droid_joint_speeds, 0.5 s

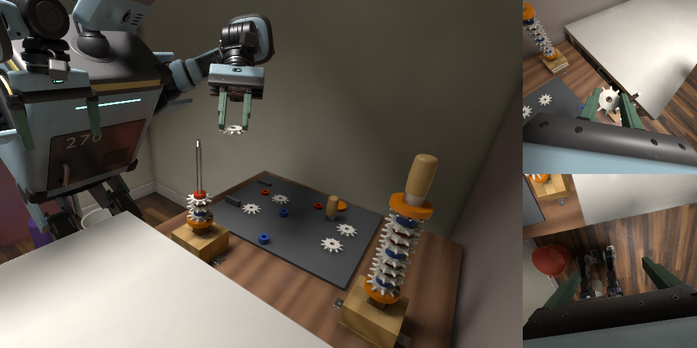R joints 147 45 -74 138 -54 98 -82, 291 -164 1007, 0 0 -100, 0 -100 0, 110. L joints 154 36 -101 105 -77 47 17, 559 30 1055, 41 -58 -70, -82 -58 0, 34. Torso joints 312. Base. Camera 903 -399 1208, -48 76 -43, 83 56 7

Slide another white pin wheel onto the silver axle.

[0.00, 0.00, 0.00, 0.00, 0.00, 0.00, 0.00, 0.00, -0.07, -0.20, 0.18, 0.07, -0.21, 0.09, 0.33, 1.00, 0.001, 0.000, 0.000, 0.000]
